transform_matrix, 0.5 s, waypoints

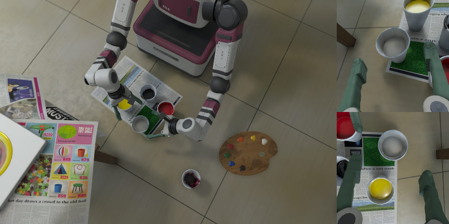R 538 1 198, 16 39 -91, 93 -36 0, 100. L 539 117 140, 23 -77 -60, -96 -29 0, 100. Camera 701 301 1245, -22 -13 -97, -49 87 -1
right matrix: 0.330 0.931 0.156 0.538 0.845 -0.365 0.392 0.001 0.422 0.003 -0.907 0.198; gripper: 0.100
left matrix: 0.177 -0.956 0.232 0.539 -0.571 -0.292 -0.768 0.117 0.802 0.003 -0.598 0.140; gripper: 0.100

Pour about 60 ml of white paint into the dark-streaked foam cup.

right matrix: 0.330 0.931 0.155 0.538 0.845 -0.365 0.392 0.002 0.421 0.002 -0.907 0.198
left matrix: 0.177 -0.956 0.235 0.541 -0.574 -0.294 -0.765 0.114 0.800 0.001 -0.600 0.125
